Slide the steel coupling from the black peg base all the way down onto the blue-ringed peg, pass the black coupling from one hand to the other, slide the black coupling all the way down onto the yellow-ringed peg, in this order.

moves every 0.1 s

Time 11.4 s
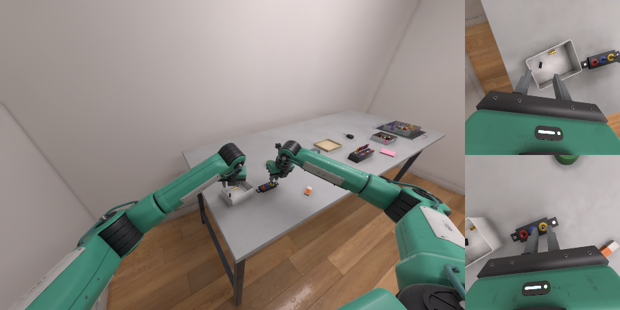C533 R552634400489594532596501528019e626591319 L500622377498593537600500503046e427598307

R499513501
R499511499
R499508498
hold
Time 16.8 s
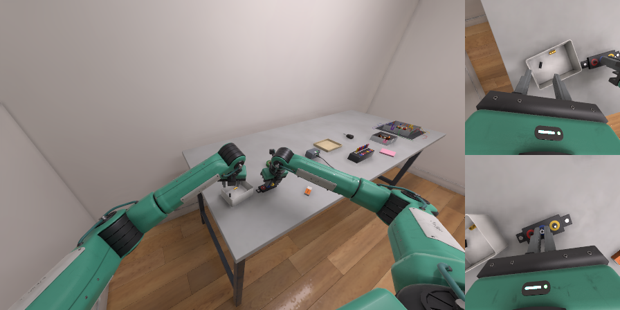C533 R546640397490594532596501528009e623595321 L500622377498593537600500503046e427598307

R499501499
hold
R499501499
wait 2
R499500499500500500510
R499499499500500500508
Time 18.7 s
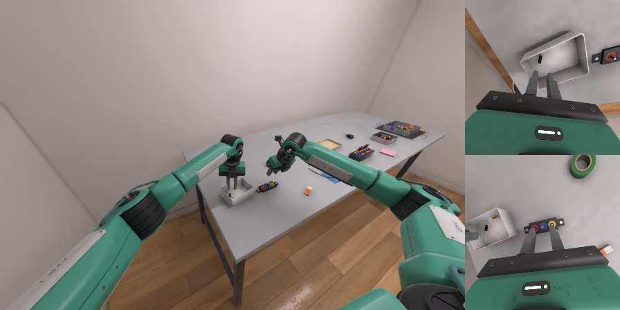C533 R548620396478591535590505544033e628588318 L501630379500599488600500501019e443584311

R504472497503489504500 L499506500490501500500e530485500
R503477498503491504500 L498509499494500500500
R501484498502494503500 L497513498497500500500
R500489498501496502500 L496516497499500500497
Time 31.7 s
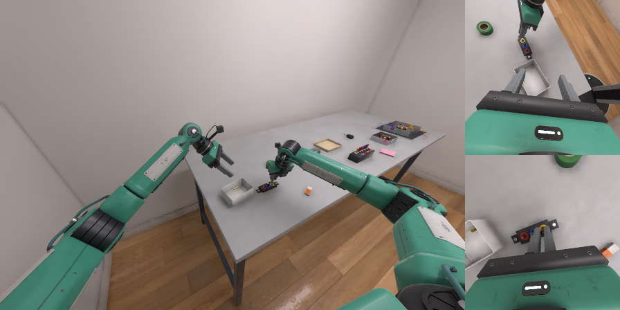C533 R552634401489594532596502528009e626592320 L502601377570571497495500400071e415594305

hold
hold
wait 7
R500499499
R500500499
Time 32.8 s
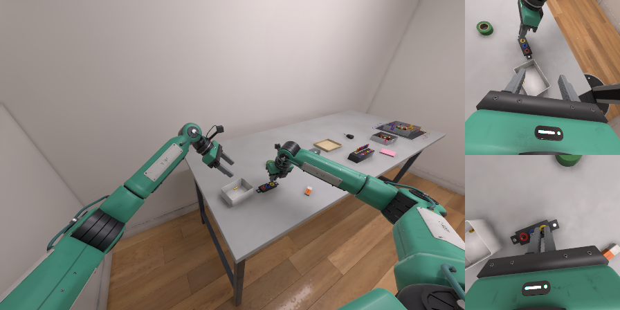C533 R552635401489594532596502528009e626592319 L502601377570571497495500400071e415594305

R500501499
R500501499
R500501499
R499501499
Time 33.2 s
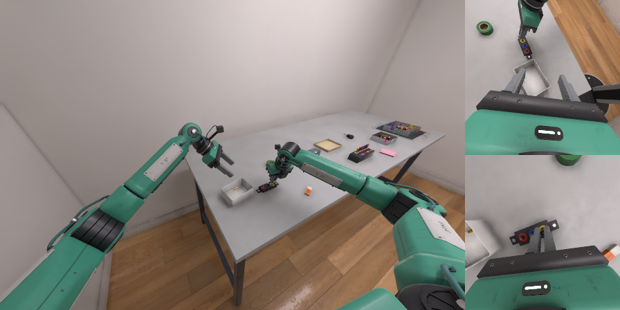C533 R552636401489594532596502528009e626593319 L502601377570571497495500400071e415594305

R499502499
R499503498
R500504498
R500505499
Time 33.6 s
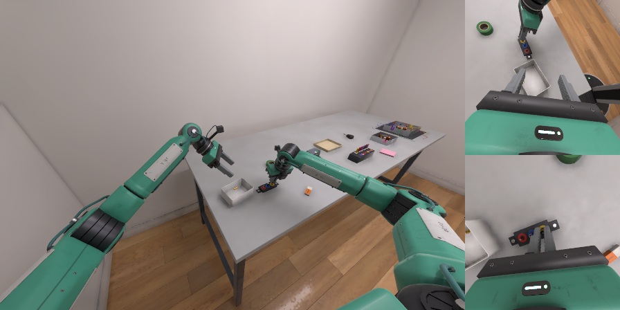C533 R552637401489594532596502528009e626593319 L502601377570571497495500400071e415594305

R500504499
R499503499
R499502499
R500502499
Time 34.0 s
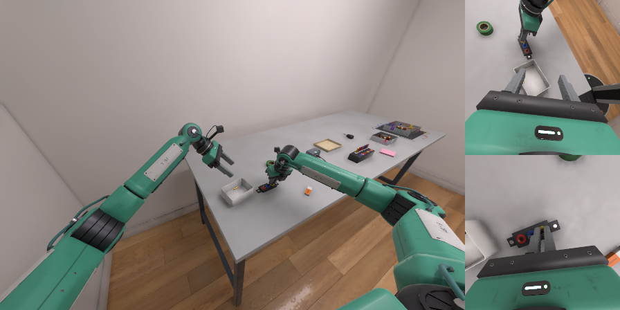C533 R552639401489594532596502528009e625594319 L502601377570571497495500400071e415594305

R500501499
R500501499
hold
hold
R499500499500500500510
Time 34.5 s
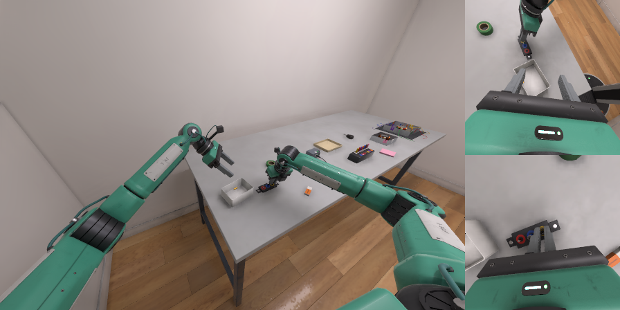C533 R552640401489594533596502528009e626594319 L502601377571571497495500400071e416594306

R499499499500500500508
hold
hold
hold
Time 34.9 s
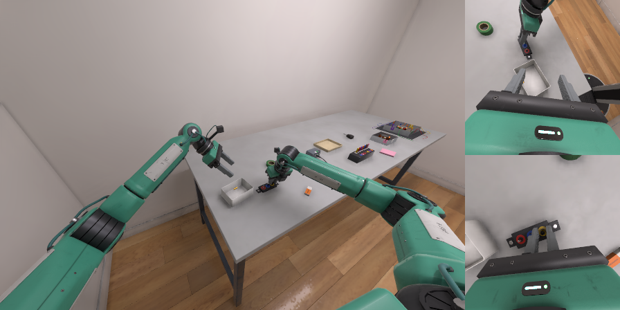C533 R552640401489594532596502528017e626594319 L502601377570571497495500400071e415594305

R500497499
R500493499
R500487499500500500503
R500481498
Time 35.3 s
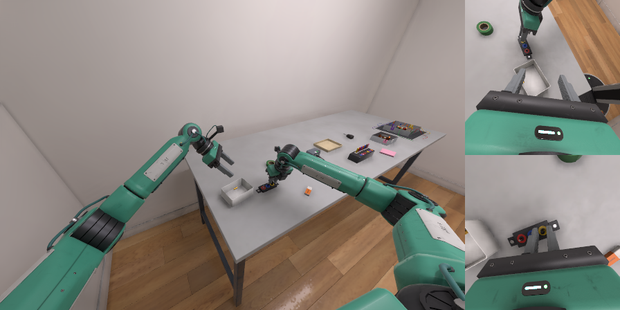C533 R552637401489594532596502528020e626593319 L502601377570571497495500400071e415594305

R500476497500500500516
R501471493
R502467490500500500518e504486501
R503467488
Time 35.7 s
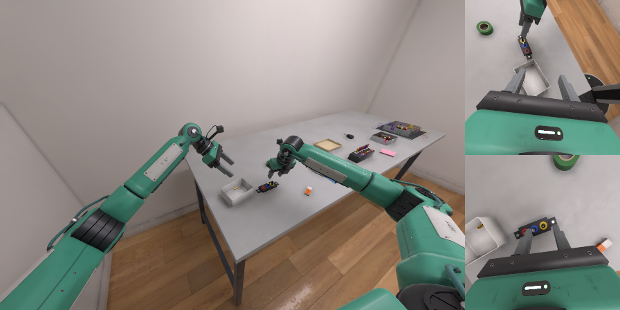C533 R553626399489594532596502528054e627589319 L502601377571571497495500400071e415594305

R503467488500500500512
R503472490
R502477492500500500504
R501484493
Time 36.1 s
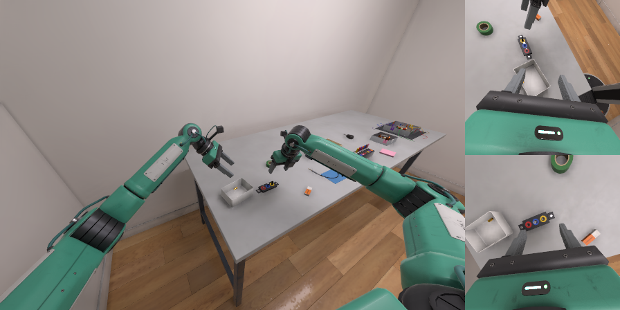C533 R554615395488594532596502529070e630585318 L502601377570571497495500400071e415594305

R501489495
R500494497
hold
hold
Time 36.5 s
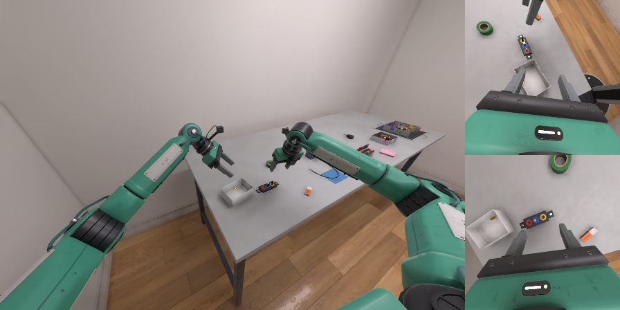C533 R554612394488594533596502529070e630584318 L502601377570571497495500400071e415594305

hold
hold
hold
hold
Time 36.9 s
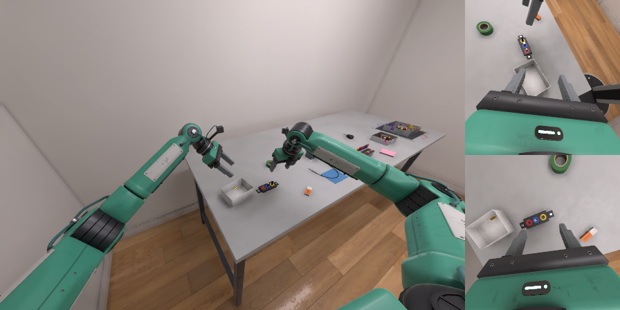C533 R554612394488594532596502529070e630584318 L502601377570571497495500400071e415594305

hold
hold
hold
hold
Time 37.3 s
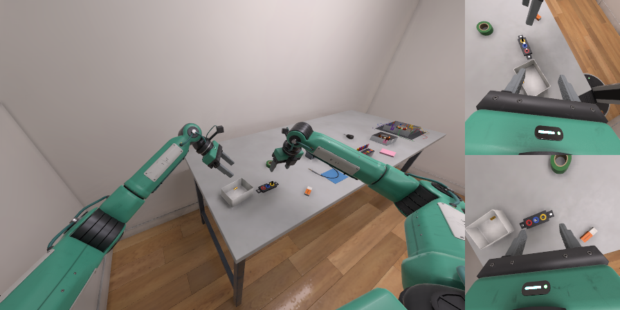C533 R554612394488594532596502529070e630584318 L502601377570571497495500400071e415594305

done
